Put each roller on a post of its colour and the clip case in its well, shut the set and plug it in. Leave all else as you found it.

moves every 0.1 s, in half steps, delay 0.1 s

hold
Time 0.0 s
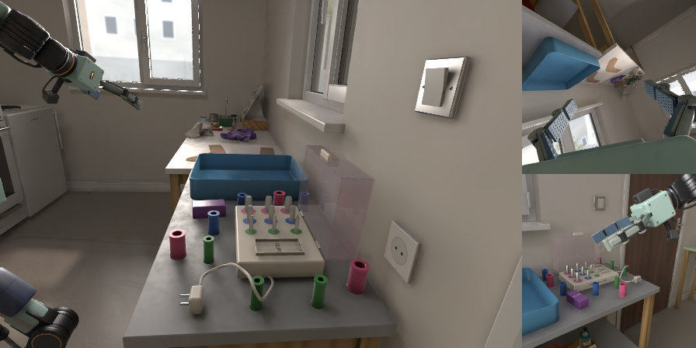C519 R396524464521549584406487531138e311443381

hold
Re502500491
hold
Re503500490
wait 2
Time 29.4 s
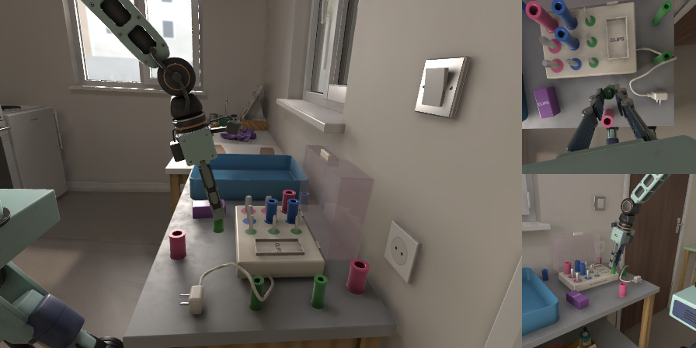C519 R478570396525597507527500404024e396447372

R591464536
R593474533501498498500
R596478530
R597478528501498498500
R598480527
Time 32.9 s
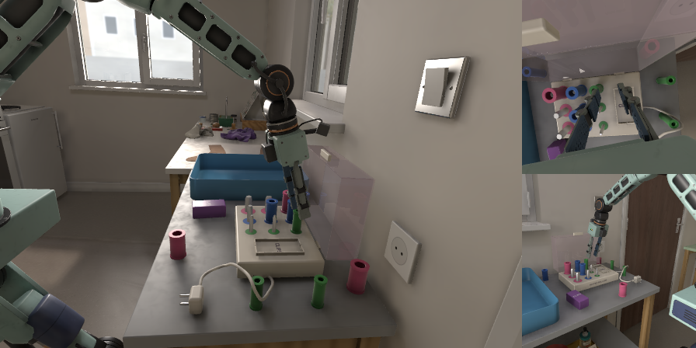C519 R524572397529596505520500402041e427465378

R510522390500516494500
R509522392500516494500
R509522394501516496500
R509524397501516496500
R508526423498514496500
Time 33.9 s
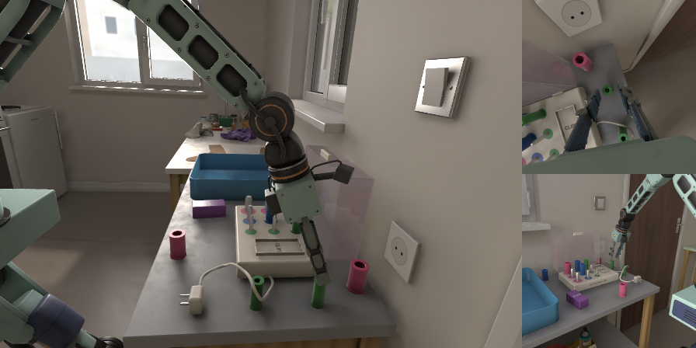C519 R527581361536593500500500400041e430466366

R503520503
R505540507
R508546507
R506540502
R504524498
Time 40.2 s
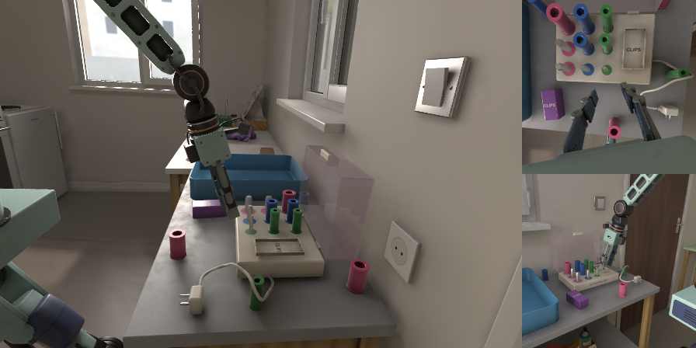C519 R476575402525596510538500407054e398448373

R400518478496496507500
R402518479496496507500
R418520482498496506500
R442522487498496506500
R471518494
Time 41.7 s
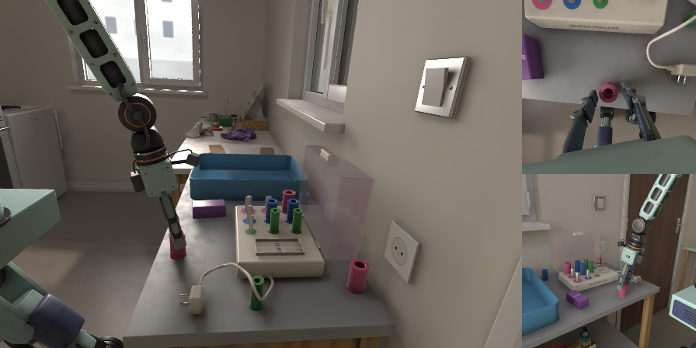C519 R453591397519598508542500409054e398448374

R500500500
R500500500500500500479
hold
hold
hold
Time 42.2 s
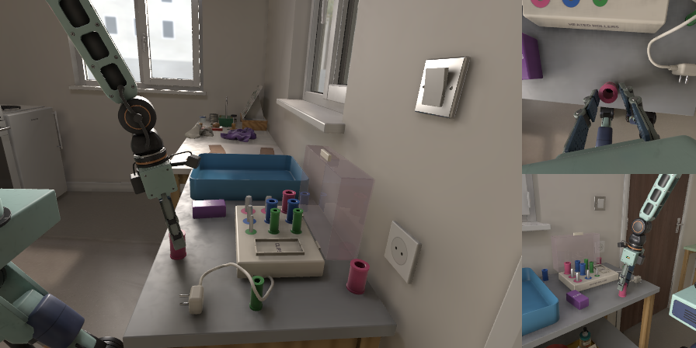C519 R453591397519598508542500409036e398448374

hold
hold
R500500500500500500496
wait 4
R502478501502498501500
R505454504
R513432516500496500500
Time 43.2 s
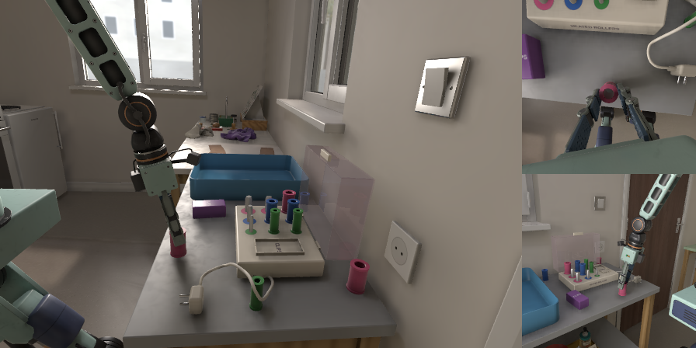C519 R453586398518598509542501409036e394446371

R524426531500494500500
R541434548500494500500
R554450563502494501500
R563464568502494501500
R569470564500494500500
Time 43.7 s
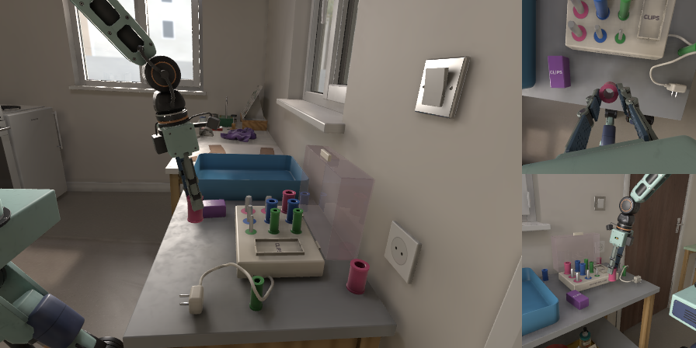C519 R465570411517598510547501412036e393446373

R573474563501494498500e547520535
R578478559501494498500
R581478553501496498500
R583478550501496498500
R583480548501494498500
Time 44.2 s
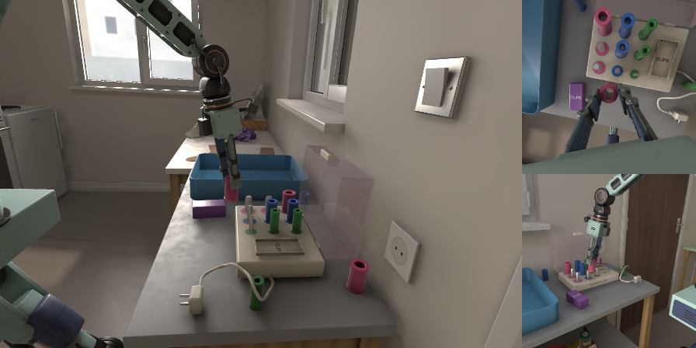C519 R486564426517598510551500414036e407453382

R587480549
R587484546501496498500
R580490542503494497500
R555508528
R527524515501498498500
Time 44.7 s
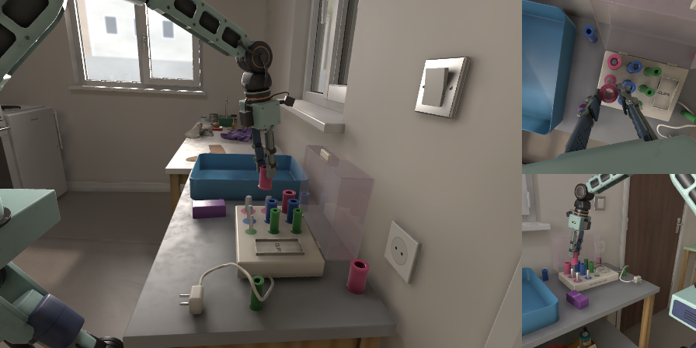C519 R507561437516598511555500417036e423465389

R510518506501498498500
R503506503
R498500499
hold
hold
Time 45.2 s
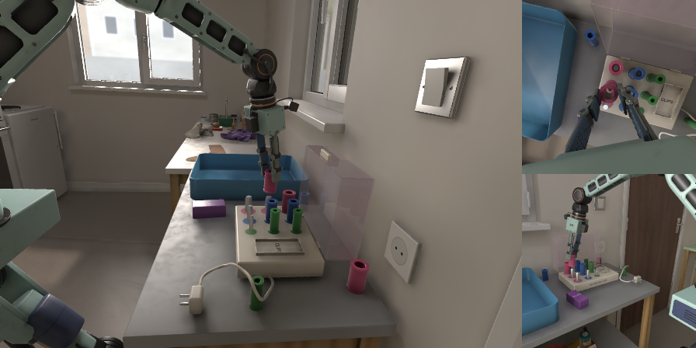C519 R508564438517598512556500417036e424466390

hold
R498510499
R498520496
R498528496
R498532499
R499544502
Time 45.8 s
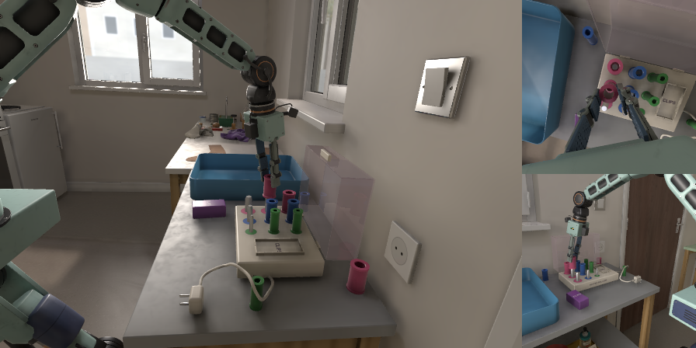C519 R508569438517598512556501417036e425468390

R500550500
R498546499
R500532497
R500516497
hold
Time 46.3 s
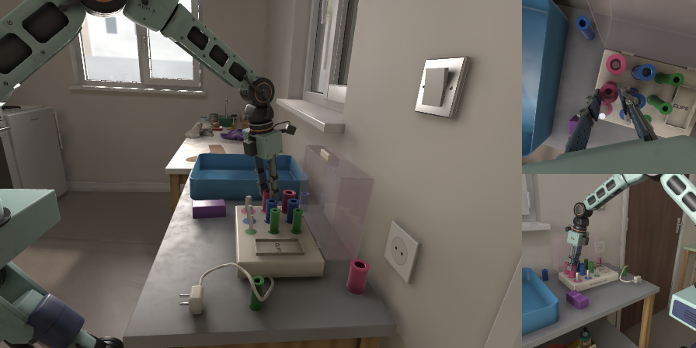C519 R508579438517598512556501417036e428471391

hold
R500498497500500500511
hold
hold
hold
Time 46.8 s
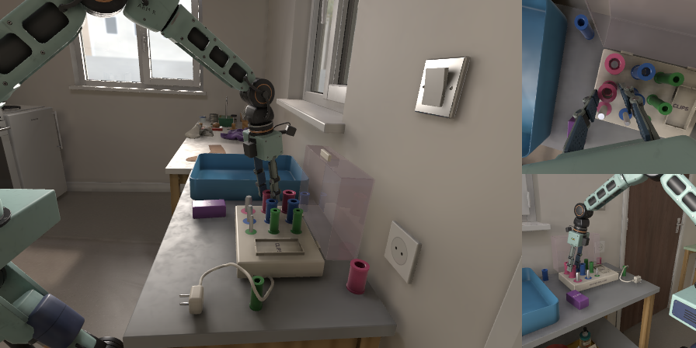C519 R508579437517598512556501417047e428470391

R499498502
R498480499
R500462503498502499500
R513458525501514493500
R530468554503526487500
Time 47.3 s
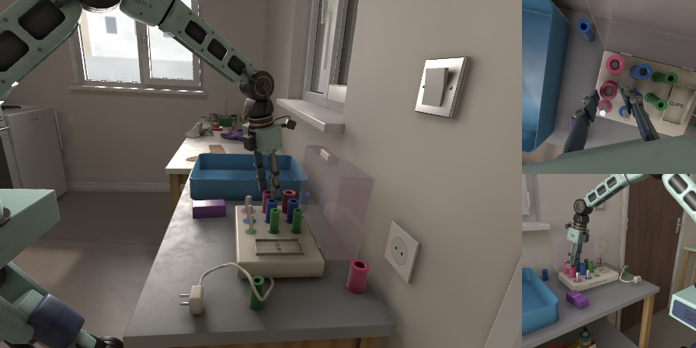C519 R509573439520597512552500415047e426469392

R544488572503528484500
R554504578503526484500
R561518579505526485500
R564524570507526485500
R572530554507524485500
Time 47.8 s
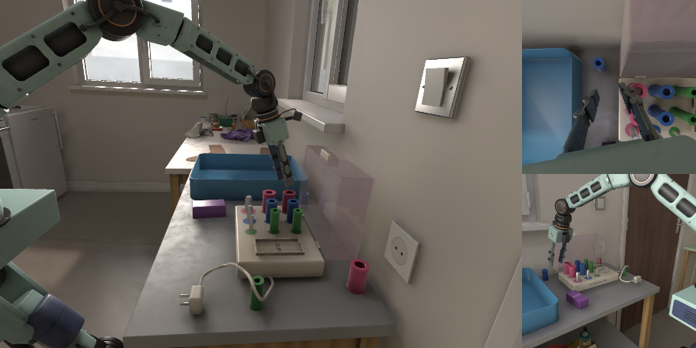C519 R523574460536593508529497404047e428482408

R576534534507522485500
R564536515506518490500
R540532503504510493500
R520518496
hold
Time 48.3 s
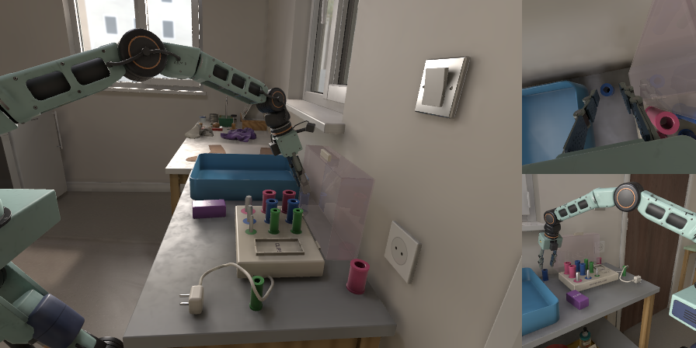C519 R536581465544590507517499401047e434497414

R502500501501500498500
hold
R500500500500498500500
R502504501500490503500
R503510505500480506500
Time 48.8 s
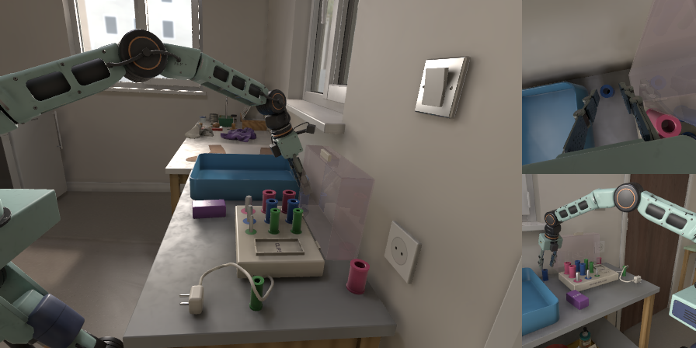C519 R537581465544590508520500402047e435497413

R506520508500478506500
R509532508500478506500
R510542506
R511540499500494503480
R507526498
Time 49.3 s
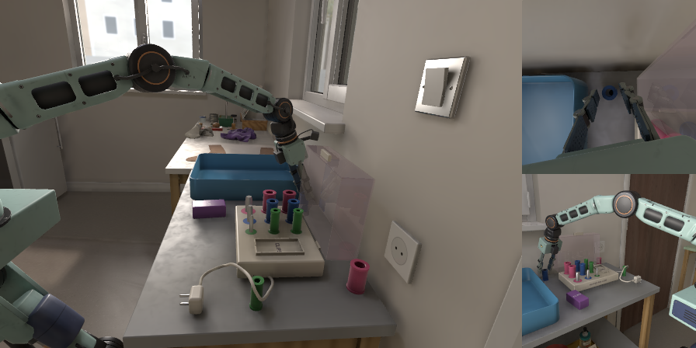C519 R538589467539591513534499406047e440505411

R503510497
hold
hold
hold
R501502498504500501494
hold
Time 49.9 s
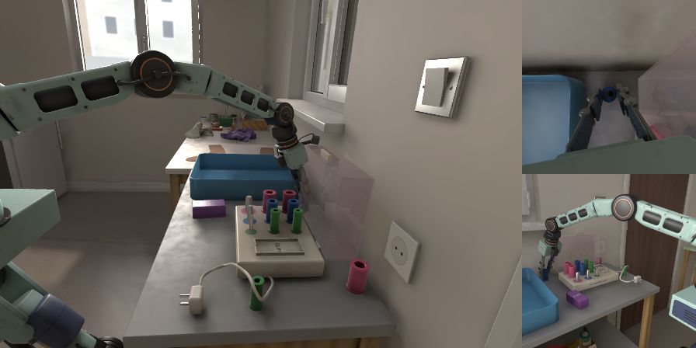C519 R539590467539591513534499406031e440506412

hold
hold
hold
R500480494503500503500
R494454492
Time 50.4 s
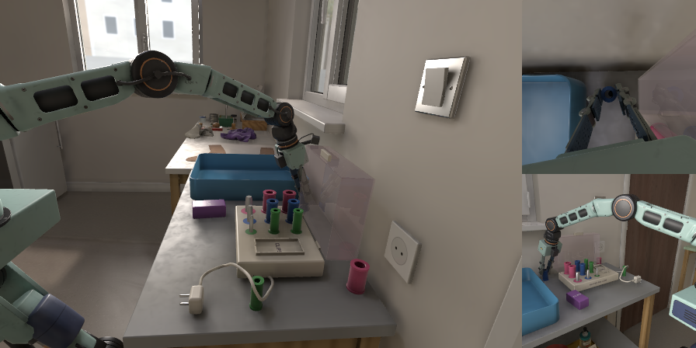C519 R538589467538591513534499406031e440505411

R471426485
R446418477501498498500
R431420464498498499500
R423430455496498499500
R423442445493498499500
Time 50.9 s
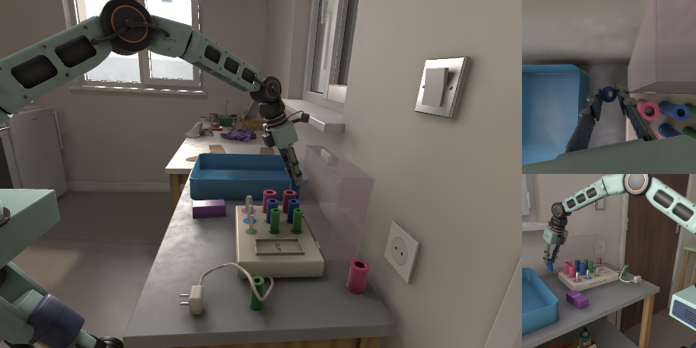C519 R525570459540591513535498406031e427478405

R426446436493496499500
R429454429
R433462424497496500500
R436470418499494502500
R437478414502494504500
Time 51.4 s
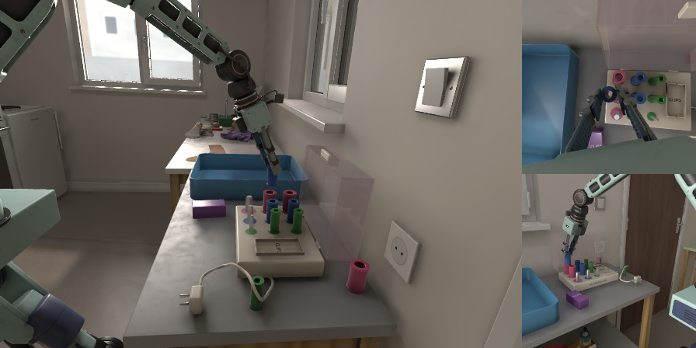C519 R506559439541590512538496408031e409457391

R441494412503494505500
R450512417506492505500
R467528440505494504500
R486534467502498504500
R496526489
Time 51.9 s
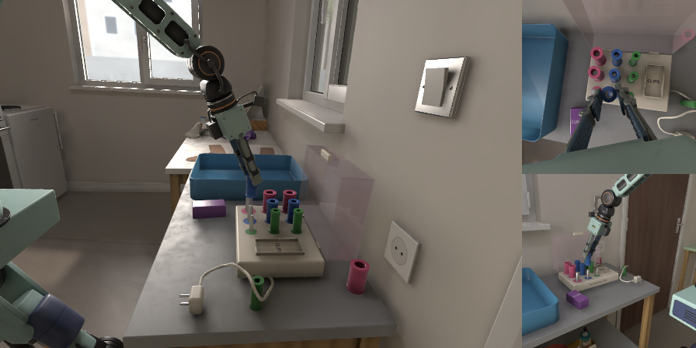C519 R495563421536591519543501410031e403451378

hold
hold
hold
R500508506
R502518510
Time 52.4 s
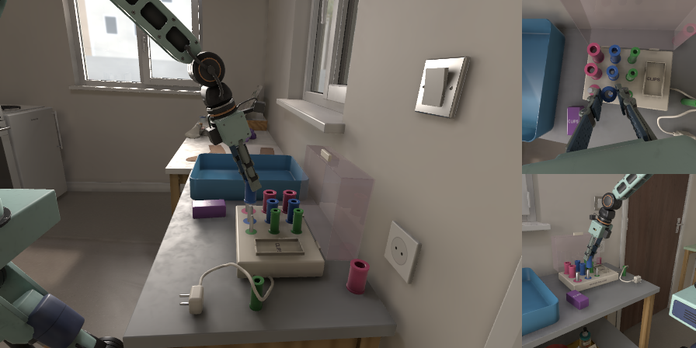C519 R494565421536592518543501410031e404451378

R502526507
R500530503
R498542499
R498552499
R500546500
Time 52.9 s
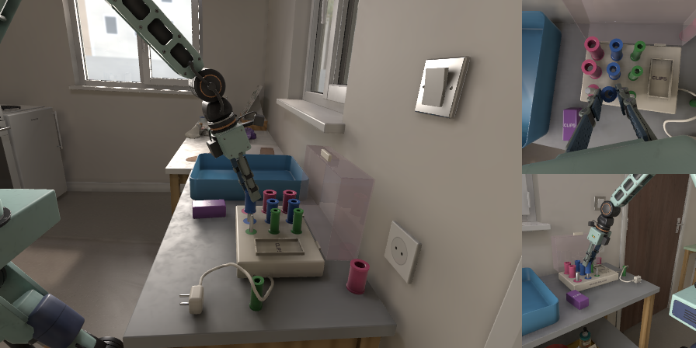C519 R495575422536591518543501410031e410454381

R500530500
R498516499
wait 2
R500500500500500500500
hold
R500500500500500500510
